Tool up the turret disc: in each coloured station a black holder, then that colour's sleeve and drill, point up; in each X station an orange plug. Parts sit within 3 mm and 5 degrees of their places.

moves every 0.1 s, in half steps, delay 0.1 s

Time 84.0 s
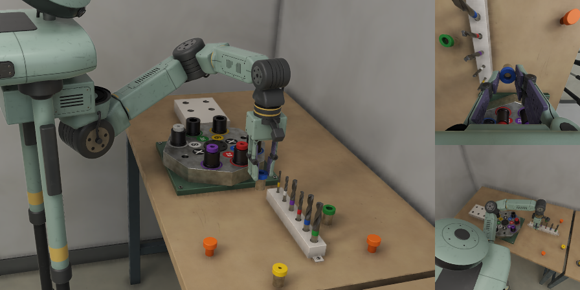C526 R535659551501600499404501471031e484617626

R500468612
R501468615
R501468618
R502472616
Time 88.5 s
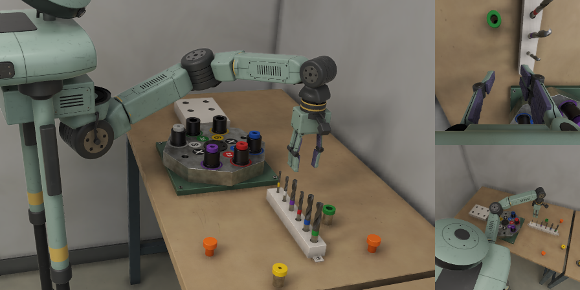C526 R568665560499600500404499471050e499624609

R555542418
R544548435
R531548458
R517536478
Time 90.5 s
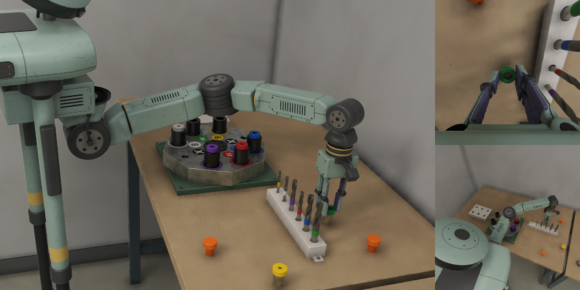C526 R580682542500600500404500470031e507633595

R471424530
R456424542
R443430562
R433438569
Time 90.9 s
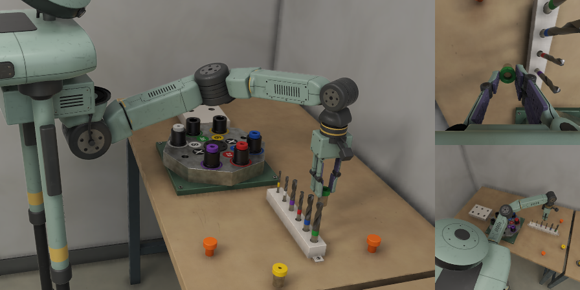C526 R575669548501600500404501471031e503626601

R428440575
R425442576
R424448577
R425456578
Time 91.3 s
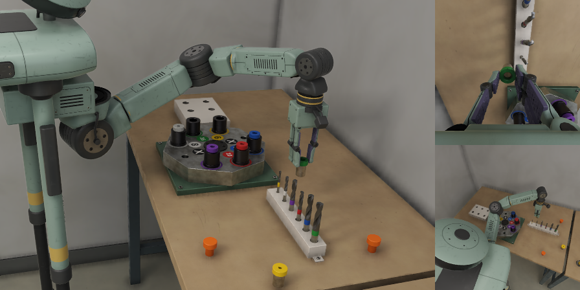C526 R560657562501600500404501471031e492619617

R428468575
R426476577
R424484577
R425490578
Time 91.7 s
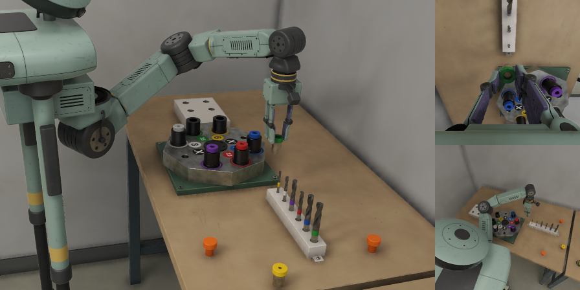C526 R545650578501600500404501471031e477615632

R428494575
R426498577
R426502577
R426504577
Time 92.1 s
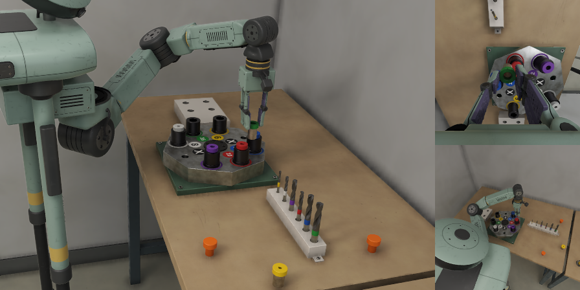C526 R528648596501600500404501471031e456618647

R426504574
R425506576e398502532
R426508577e395498524
R425508578e388494516
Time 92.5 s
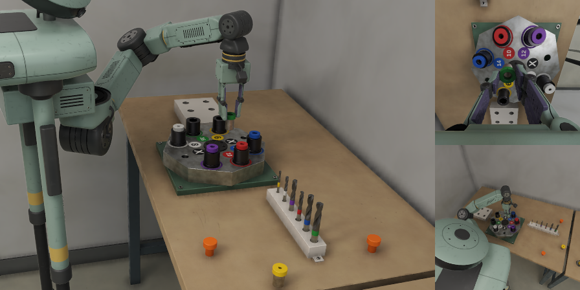C526 R515649609501600500404501471031e442620653

R428510575e391500508
R430510572e404510505
R434510568e413516503
R444510558e419498492
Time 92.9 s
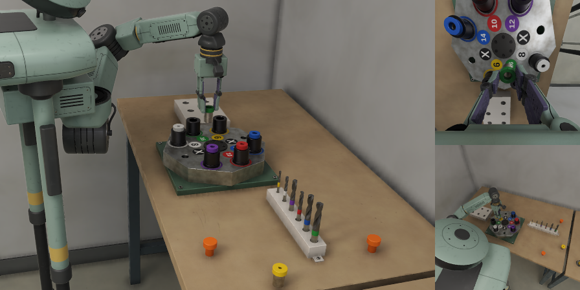C526 R497652627500600500404500471031e415622656

R461510540e440490488
R476508524
R489506511
R496502505
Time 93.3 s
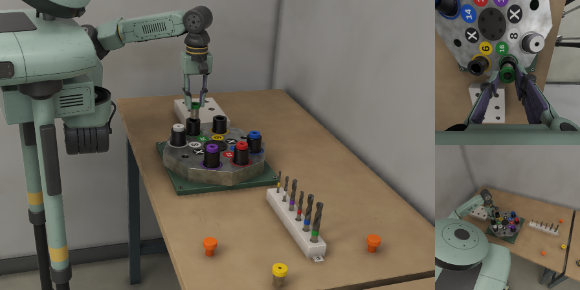C526 R490654634500600500404500471031e407621654

hold
hold
R500504500
R500508500
